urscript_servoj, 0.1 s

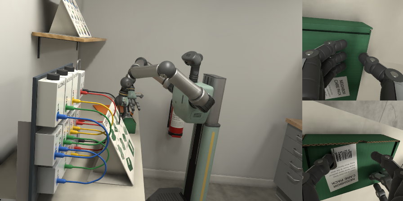R joints 121 38 -108 117 -57 27 80, 461 -53 955, -2 37 -93, -13 92 37, 65, tips 0 -43 145, 23 102 129, 0 40 147, -23 101 130. L joints 124 12 -117 93 -67 25 -12, 567 41 942, 14 0 -99, 99 -3 14, 20, tips 0 20 145, 23 -18 147, 0 -18 147, -23 -18 146. Torso joints 608. Base. Camera 912 1725 1451, -31 -93 -21, -95 29 13
servoj([2.1155, 0.6587, -1.8791, 2.0421, -0.9951, 0.4693, 1.3929]) # right
rq_move(123) # right
set_thumb([0.000, -0.043, 0.145]) # right
set_index([0.023, 0.102, 0.129]) # right
set_middle([0.000, 0.040, 0.147]) # right
set_ring([-0.023, 0.101, 0.130]) # right
servoj([2.1708, 0.2021, -2.0415, 1.6209, -1.1749, 0.4281, -0.2015]) # left
rq_move(214) # left
set_thumb([0.000, 0.020, 0.145]) # left
set_index([0.023, -0.018, 0.147]) # left
set_middle([0.000, -0.018, 0.147]) # left
set_ring([-0.023, -0.018, 0.146]) # left
set_torso([0.608])
set_base([0.000, 0.000, 0.0000])

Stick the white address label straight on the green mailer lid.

servoj([2.1309, 0.6456, -1.9009, 2.0346, -0.9929, 0.4761, 1.3904]) # right
rq_move(140) # right
set_thumb([0.000, -0.039, 0.145]) # right
set_middle([0.000, 0.035, 0.147]) # right
set_ring([-0.023, 0.103, 0.129]) # right
servoj([2.1481, 0.1988, -2.0513, 1.6308, -1.1581, 0.3987, -0.1908]) # left
rq_move(198) # left
set_thumb([0.000, 0.020, 0.146]) # left
set_index([0.023, -0.024, 0.149]) # left
set_middle([0.000, -0.026, 0.149]) # left
set_ring([-0.023, -0.030, 0.150]) # left
set_torso([0.607])
set_base([0.000, 0.000, -0.0001])
